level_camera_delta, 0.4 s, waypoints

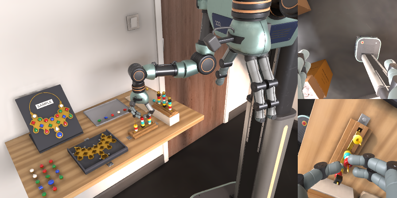R -85 657 983, 0 100 0, -93 0 37, 12, tips 0 -17 129, 12 9 130, -12 15 130. L 162 244 427, 0 100 0, -29 0 96, 126, tips 0 75 145, 12 -74 147, -12 -74 147. Base. Camera 739, -4 49 87, 100 8 0

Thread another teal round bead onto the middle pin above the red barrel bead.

R483456553500500500509t500497500i500510501m500504500 L500500500500500500500 B500500500
